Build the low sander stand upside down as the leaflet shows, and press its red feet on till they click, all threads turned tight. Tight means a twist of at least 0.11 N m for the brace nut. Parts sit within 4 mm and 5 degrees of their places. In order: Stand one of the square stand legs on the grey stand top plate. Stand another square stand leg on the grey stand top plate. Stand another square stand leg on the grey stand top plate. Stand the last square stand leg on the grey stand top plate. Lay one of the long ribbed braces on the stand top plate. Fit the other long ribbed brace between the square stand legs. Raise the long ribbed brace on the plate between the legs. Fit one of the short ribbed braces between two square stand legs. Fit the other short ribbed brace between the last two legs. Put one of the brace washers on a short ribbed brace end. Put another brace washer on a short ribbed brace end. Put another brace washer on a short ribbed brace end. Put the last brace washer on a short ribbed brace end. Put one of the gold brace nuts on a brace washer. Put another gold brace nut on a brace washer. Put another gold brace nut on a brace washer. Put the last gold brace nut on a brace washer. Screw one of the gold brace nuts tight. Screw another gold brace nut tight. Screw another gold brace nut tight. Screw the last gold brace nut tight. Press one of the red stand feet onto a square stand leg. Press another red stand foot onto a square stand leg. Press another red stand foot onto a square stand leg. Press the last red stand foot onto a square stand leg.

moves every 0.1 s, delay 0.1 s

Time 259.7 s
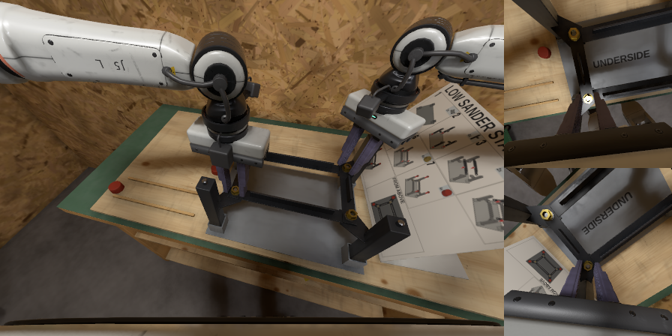C550 R563588326501600499442501581027e618515276 L492588309500600500598500481027e418511298 E500550

R500500500500443501500 L500500500500443500500
R500500500500443500500 L501500500500444500500
R500500500500448500485e499501501 L500500500500448500485
R500500500499468500500 L500500500500467500500
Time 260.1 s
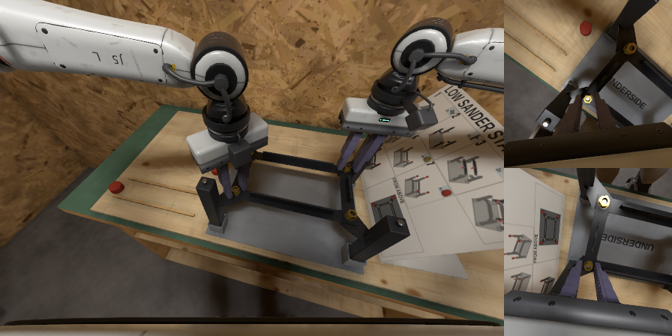C550 R563588326500600500402500518027e619518277 L492588309500600500584500554027e419506296 E500550

R500500500500489500500
hold
L500500500500500500500
hold
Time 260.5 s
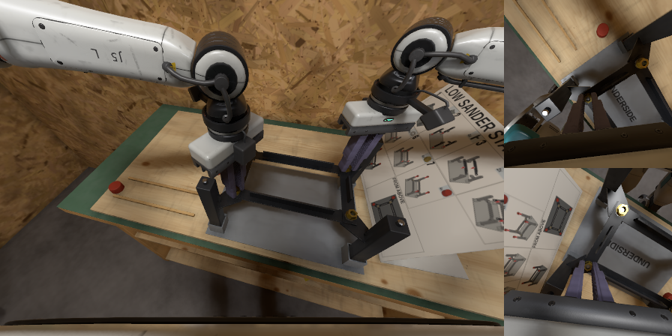C550 R563588326500600500401500490016e619517276 L492588309500600500565500576017e420505296 E500550

R500500500500504500494 L500500500500504500500
R500500500500524500500 L500500500500524500494
R500501500500546500500 L500500500500546500500
R500501500500555500500e499495500 L500500500500555500500e497508502
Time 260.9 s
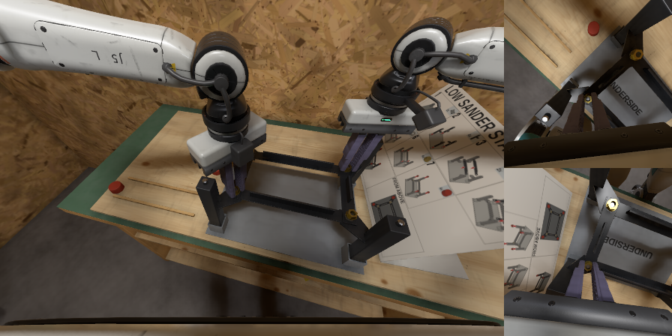C550 R563588326500600500401500516016e619517276 L492588309500600500582500557016e420506296 E500550

R500501500500556500500 L500500500500557500500
R501501500500557500500 L500500501500557500500
R501501500500557500500 L500500501500556500500
R500501500500557499500e498493500 L500500501500556500500
